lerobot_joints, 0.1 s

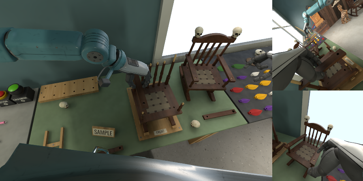R joints 41 55 -19 65 89 -71 -15, 525 -444 1048, -8 42 -90, 98 18 -1, 39, tips 15 9 124, 15 84 125, 6 44 75. L joints 85 39 -95 117 72 -44 13, 397 31 1054, 1 -6 -100, -35 93 -6, 21, tips 14 -28 124, 24 -64 125, 6 -64 125. Torso joints 416. Base. Camera 106 8 1459, 55 6 -84, 12 -99 0
{"right_j1.pos": 41.5, "right_j2.pos": 55.3, "right_j3.pos": -18.8, "right_j4.pos": 65.1, "right_j5.pos": 89.2, "right_j6.pos": -71.5, "right_j7.pos": -15.4, "right_grip.pos": 41, "right_thumb_x.pos": 15.1, "right_thumb_y.pos": 9.5, "right_thumb_z.pos": 124.3, "right_index_x.pos": 15.3, "right_index_y.pos": 83.9, "right_index_z.pos": 125.4, "right_middle_x.pos": 6.2, "right_middle_y.pos": 43.7, "right_middle_z.pos": 74.7, "left_j1.pos": 85.1, "left_j2.pos": 39.5, "left_j3.pos": -95.1, "left_j4.pos": 116.9, "left_j5.pos": 71.9, "left_j6.pos": -43.8, "left_j7.pos": 12.8, "left_grip.pos": 22, "left_thumb_x.pos": 14.3, "left_thumb_y.pos": -28.1, "left_thumb_z.pos": 124.0, "left_index_x.pos": 23.8, "left_index_y.pos": -63.7, "left_index_z.pos": 125.2, "left_middle_x.pos": 6.1, "left_middle_y.pos": -64.3, "left_middle_z.pos": 125.4, "t1.pos": 415.8, "forward.pos": 0.0, "left.pos": 0.0, "turn_left.pos": 0.0}

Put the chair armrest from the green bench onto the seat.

{"right_j1.pos": 41.5, "right_j2.pos": 55.3, "right_j3.pos": -18.8, "right_j4.pos": 65.0, "right_j5.pos": 89.2, "right_j6.pos": -71.5, "right_j7.pos": -15.5, "right_grip.pos": 41, "right_thumb_x.pos": 15.1, "right_thumb_y.pos": 9.3, "right_thumb_z.pos": 124.3, "right_index_x.pos": 15.2, "right_index_y.pos": 83.1, "right_index_z.pos": 125.5, "right_middle_x.pos": 6.2, "right_middle_y.pos": 43.8, "right_middle_z.pos": 74.8, "left_j1.pos": 81.2, "left_j2.pos": 40.2, "left_j3.pos": -95.5, "left_j4.pos": 115.6, "left_j5.pos": 69.0, "left_j6.pos": -40.5, "left_j7.pos": 14.1, "left_grip.pos": 7, "left_thumb_x.pos": 16.6, "left_thumb_y.pos": -44.0, "left_thumb_z.pos": 119.2, "left_index_x.pos": 22.5, "left_index_y.pos": -56.2, "left_index_z.pos": 123.4, "left_middle_x.pos": 5.8, "left_middle_y.pos": -57.3, "left_middle_z.pos": 122.9, "t1.pos": 415.7, "forward.pos": -0.1, "left.pos": 0.2, "turn_left.pos": 0.0}
